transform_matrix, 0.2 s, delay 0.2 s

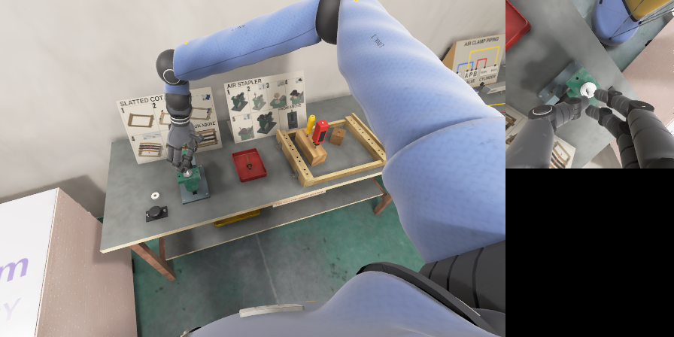R 729 65 199, -14 17 -97, -70 68 22, 0, tips 0 -12 175, 15 16 177, -15 3 174. Base. Head -17 51. Camera 132 -26 852, 60 -18 -78, -29 -96 0
matrix: -0.700 -0.700 -0.143 0.729 -0.714 0.678 0.174 0.065 -0.025 0.224 -0.974 0.199; gripper: 0.000; thumb: 0.000 -0.012 0.175; index: 0.015 0.016 0.177; middle: -0.015 0.003 0.174
base: 0.000 0.000 0.000
head: -0.291 0.888

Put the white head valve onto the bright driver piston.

matrix: -0.578 -0.805 -0.134 0.740 -0.816 0.564 0.131 0.122 -0.030 0.185 -0.982 0.225; gripper: 0.043; thumb: 0.000 -0.033 0.176; index: 0.015 0.033 0.178; middle: -0.015 0.031 0.177
